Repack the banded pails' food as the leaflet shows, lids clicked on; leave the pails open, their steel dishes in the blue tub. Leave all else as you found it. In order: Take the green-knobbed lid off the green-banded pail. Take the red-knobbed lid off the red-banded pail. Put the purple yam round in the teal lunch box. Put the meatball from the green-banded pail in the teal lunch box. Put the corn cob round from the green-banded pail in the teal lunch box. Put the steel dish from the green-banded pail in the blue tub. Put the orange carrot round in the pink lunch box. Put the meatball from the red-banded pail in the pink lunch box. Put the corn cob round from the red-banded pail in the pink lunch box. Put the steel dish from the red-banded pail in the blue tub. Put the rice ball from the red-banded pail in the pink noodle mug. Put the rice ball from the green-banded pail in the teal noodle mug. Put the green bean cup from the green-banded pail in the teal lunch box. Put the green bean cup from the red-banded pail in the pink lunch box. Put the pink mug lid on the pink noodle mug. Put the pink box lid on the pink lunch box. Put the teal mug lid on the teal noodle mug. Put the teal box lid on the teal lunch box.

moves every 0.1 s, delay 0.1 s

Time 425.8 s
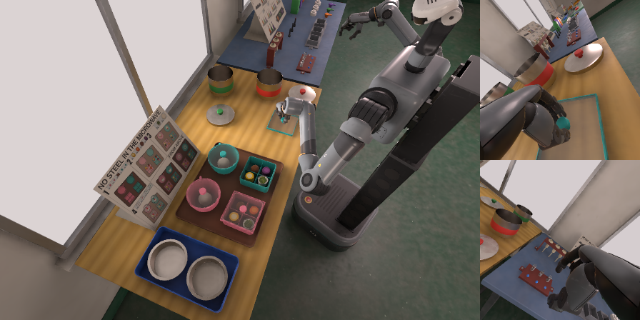C556 R645695586477597511411475539026t517517623i526576625m506543574r487541566e732697517 L557746481500600500515500401018t516474624i525438625m506440624r487459562e571712370

L500498500i499513496
L500489500t503478493r500499497
L500477500m500509496
L498465499t503477493i499514495
L494458497r500499499
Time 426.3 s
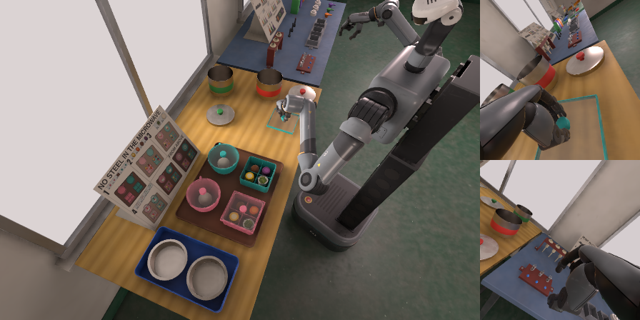C556 R645695586477597511411475539026t517517623i526576625m506543574r487541566e732697517 L557742481500600500515501401018t516473624i525438626m506439625r487459558e569712370

L486457492t503476492m500510495
L477461488t503476492i499515495e486489500
L467472483r500499500e492489494
L460484478t504476492e497489487
L459492471e503490482
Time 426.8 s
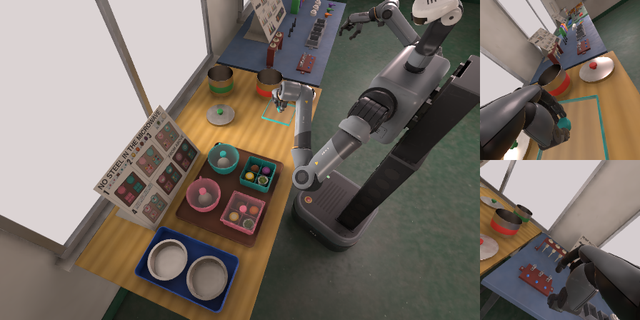C556 R645695586477597511411475539026t517517623i526576625m506543574r487541566e732697517 L547720476500600501515501401017t516472623i525438625m506440624r486457556e562706370

L462496466
L468498461
L473499458500500500500
L477498455
L481498453
